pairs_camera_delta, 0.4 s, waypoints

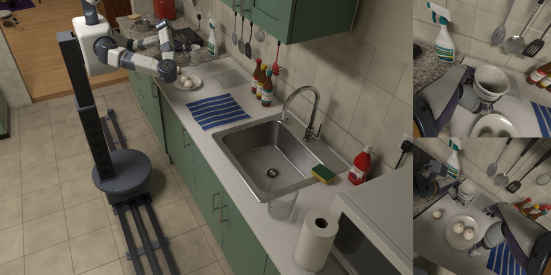R -169 -537 2066, -6 67 74, 87 -32 37, 96, tips 15 -12 123, 21 106 124, 4 106 125, -13 107 122, -28 104 102. L -84 -561 2263, 61 79 0, -65 50 -57, 69, tips 14 -3 125, 20 -87 125, 4 -87 126, -13 -82 121, -27 -88 110. Base. Camera 2106, -2 -76 -65

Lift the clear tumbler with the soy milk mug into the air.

R: position x=-11 y=-37 z=+40 rotation rx=+5.8 ry=-5.1 rz=+0.0 | L: position x=-79 y=+30 z=-44 rotation rx=+0.3 ry=+2.9 rz=+2.4 grip=-15 thumb thumb_x=+1 thumb_y=-32 thumb_z=-3 index index_x=+1 index_y=+18 index_z=-1 middle middle_x=+0 middle_y=+11 middle_z=-1 ring ring_x=+0 ring_y=+5 ring_z=-1 little little_x=+0 little_y=-1 little_z=+0
